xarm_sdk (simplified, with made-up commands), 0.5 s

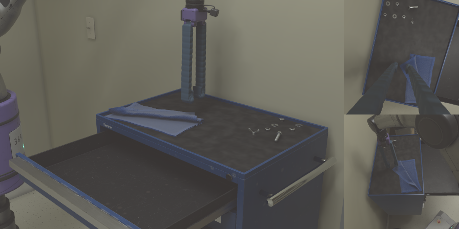R 800 6 1041, -2 0 -100, -61 -79 1, 41. Camera 751 -1533 1530, -2 94 -35, 100 1 -2
arm.set_servo_cartesian([799.5, 6.1, 1041.1, 179.4, 0.8, -37.7])
arm.set_gripper_position(182)

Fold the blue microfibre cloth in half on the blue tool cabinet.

arm.set_servo_cartesian([818.0, 6.2, 1038.9, 180.3, -0.2, -35.2])
